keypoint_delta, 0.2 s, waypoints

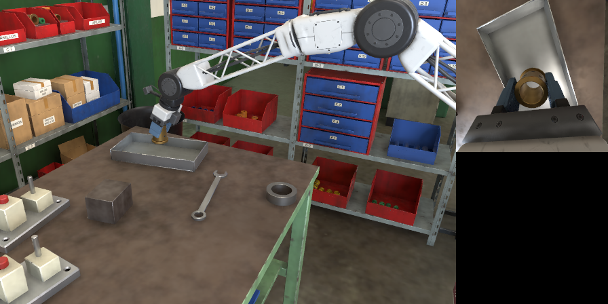R -221 524 1245, -37 91 17, 42 0 91, 47. Camera 1506, 1 44 90, 100 -3 0

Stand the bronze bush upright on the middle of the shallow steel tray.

R500513499504500509496500490
